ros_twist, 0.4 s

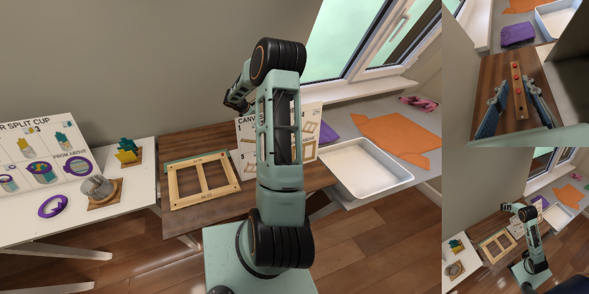R 605 -221 81, 13 -72 -68, -98 -19 1, 35. Base. Camera -4 123 642, 63 -10 -77, -16 -99 0

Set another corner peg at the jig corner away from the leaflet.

twist: {linear: {x: 0.003, y: 0.002, z: -0.058}, angular: {x: 0.00, y: -0.02, z: 0.00}}
gripper: {position: 0.035}
cmd_vel: {linear: {x: 0.000, y: 0.000}, angular: {z: 0.000}}
